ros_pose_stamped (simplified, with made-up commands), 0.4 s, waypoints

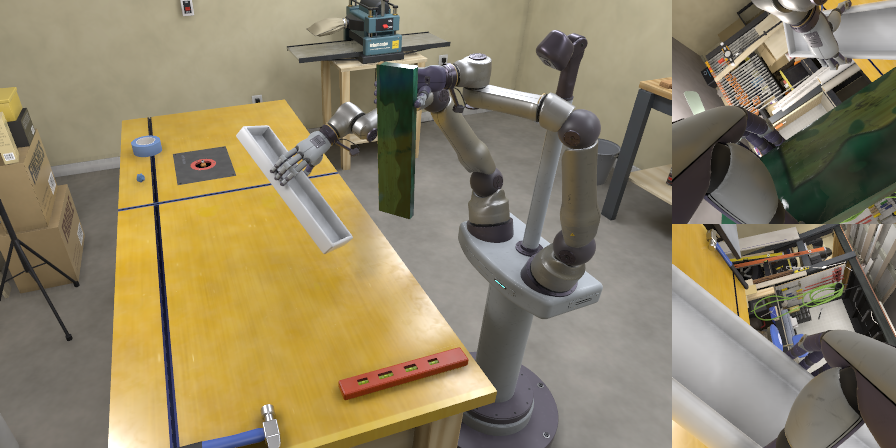R 716 -229 237, 60 -25 -76, 67 68 31, 106, tips 30 -11 135, 30 126 130, 5 122 133, -18 121 130. L 492 -6 511, 80 59 -7, -59 81 0, 93, tips 16 4 138, 27 -105 138, 5 -106 138, -17 -106 134. Camera 1076 1099 958, -29 -78 -55, -93 36 -2
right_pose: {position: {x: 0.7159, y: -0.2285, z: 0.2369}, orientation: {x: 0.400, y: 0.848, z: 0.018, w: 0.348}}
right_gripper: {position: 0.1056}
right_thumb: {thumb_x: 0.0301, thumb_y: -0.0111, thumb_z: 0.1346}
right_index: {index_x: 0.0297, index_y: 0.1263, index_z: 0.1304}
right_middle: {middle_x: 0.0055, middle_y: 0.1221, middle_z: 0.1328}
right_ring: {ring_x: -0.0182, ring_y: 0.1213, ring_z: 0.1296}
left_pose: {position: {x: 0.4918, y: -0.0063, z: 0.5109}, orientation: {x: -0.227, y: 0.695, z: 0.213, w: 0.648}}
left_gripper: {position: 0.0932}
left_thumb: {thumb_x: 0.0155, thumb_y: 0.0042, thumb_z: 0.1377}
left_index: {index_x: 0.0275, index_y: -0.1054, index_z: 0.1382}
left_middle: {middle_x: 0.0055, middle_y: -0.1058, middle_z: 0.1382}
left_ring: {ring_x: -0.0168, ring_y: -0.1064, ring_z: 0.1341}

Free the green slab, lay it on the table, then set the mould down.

right_pose: {position: {x: 0.7271, y: -0.2492, z: 0.1964}, orientation: {x: 0.502, y: 0.829, z: 0.018, w: 0.246}}
right_gripper: {position: 0.1041}
right_thumb: {thumb_x: 0.0253, thumb_y: 0.0220, thumb_z: 0.1365}
right_index: {index_x: 0.0283, index_y: 0.1000, index_z: 0.1371}
right_middle: {middle_x: 0.0045, middle_y: 0.1112, middle_z: 0.1348}
right_ring: {ring_x: -0.0184, ring_y: 0.1191, ring_z: 0.1302}
left_pose: {position: {x: 0.5349, y: -0.0533, z: 0.4486}, orientation: {x: -0.248, y: 0.697, z: 0.225, w: 0.634}}
left_gripper: {position: 0.0783}
left_thumb: {thumb_x: 0.0116, thumb_y: -0.0378, thumb_z: 0.1377}
left_index: {index_x: 0.0275, index_y: -0.0803, index_z: 0.1392}
left_middle: {middle_x: 0.0055, middle_y: -0.0906, middle_z: 0.1378}
left_ring: {ring_x: -0.0168, ring_y: -0.0982, ring_z: 0.1350}
